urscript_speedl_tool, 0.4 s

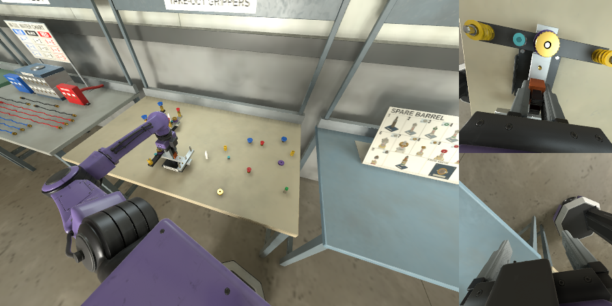R 525 446 -72, 0 100 0, -75 0 -66, 94. L -293 594 518, 0 100 0, 31 0 95, 24. Base. Head 34 48. Camera 668, 0 75 66, 100 0 0

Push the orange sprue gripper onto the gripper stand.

speedl(in_tool([0.000, 0.000, 0.000, 0.00, 0.00, 0.00]), a=5) # right
rq_move(0) # right
speedl(in_tool([-0.001, 0.001, 0.020, 0.00, 0.00, 0.00]), a=5) # left
rq_move(255) # left
set_base([0.000, 0.000, 0.000])
set_head([0.00, 0.00])
